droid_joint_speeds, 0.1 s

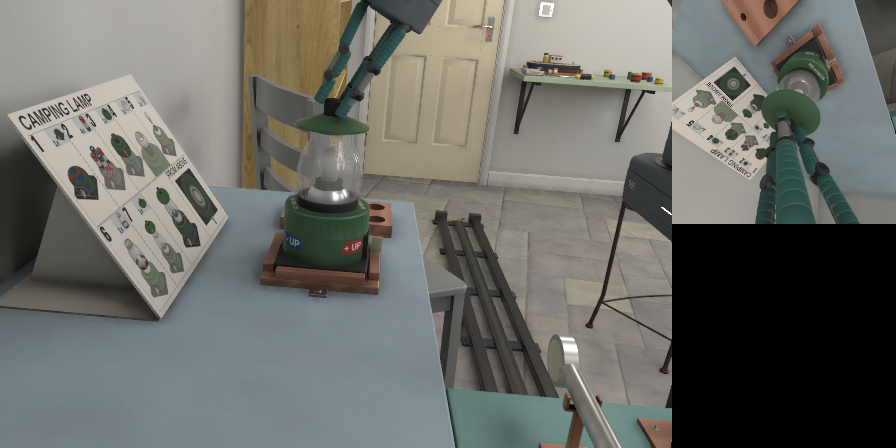R joints -73 87 28 73 -6 61 49, 633 62 257, 47 3 -88, -88 -10 -47, 29. Torso joints 759. Camera 590 985 406, 3 -94 -34, -100 -6 7

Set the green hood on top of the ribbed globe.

[0.03, -0.02, 0.01, -0.01, 0.00, 0.05, -0.06, 0.82, 0.000]
